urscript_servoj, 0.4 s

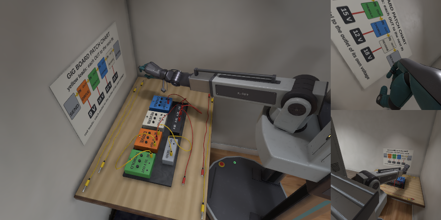R joints 15 74 100 -29 20 7, 816 -165 222, 79 -29 -54, 60 22 77, 10, tips 18 28 104, 18 68 105, 6 36 87, -8 31 78, -18 32 70. Torso joints 695. Base. Camera 347 688 902, 25 -65 -72, -94 -34 -1
servoj([0.2639, 1.2996, 0.100, -0.5042, 0.3448, 0.1270])
rq_move(229)
set_thumb([0.018, 0.028, 0.104])
set_index([0.018, 0.068, 0.105])
set_middle([0.006, 0.036, 0.087])
set_ring([-0.008, 0.031, 0.078])
set_little([-0.018, 0.032, 0.070])
set_torso([0.695])
set_base([0.000, 0.000, 0.0000])

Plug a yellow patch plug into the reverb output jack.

servoj([0.2746, 1.3027, 0.130, -0.6244, 0.2106, 0.1169])
rq_move(228)
set_thumb([0.018, 0.027, 0.104])
set_index([0.017, 0.068, 0.105])
set_middle([0.006, 0.036, 0.086])
set_little([-0.018, 0.033, 0.071])
